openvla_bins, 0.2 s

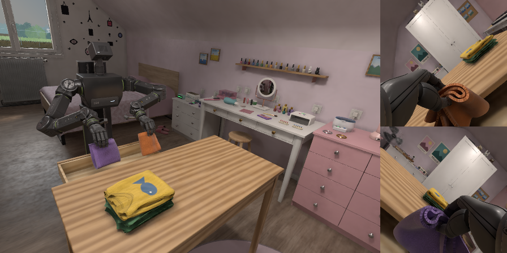R -418 91 986, 27 96 -1, 62 -18 -77, 6, tips 13 31 105, 18 50 106, 2 49 106, -10 42 102, -23 42 92. L -237 44 1141, 26 96 -1, -61 18 77, 7, tips 13 -30 105, 18 -49 107, 3 -49 106, -11 -41 102, -24 -42 92. Base. Camera 1387, 8 -92 -37

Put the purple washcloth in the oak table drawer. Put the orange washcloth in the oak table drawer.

120 137 125 129 129 130 0 128 128 128 128 128 128 128 128 128 128 128 128 128 128 128 117 138 123 130 128 129 0 128 128 128 128 128 128 128 128 128 128 128 128 128 128 128 128 128 128
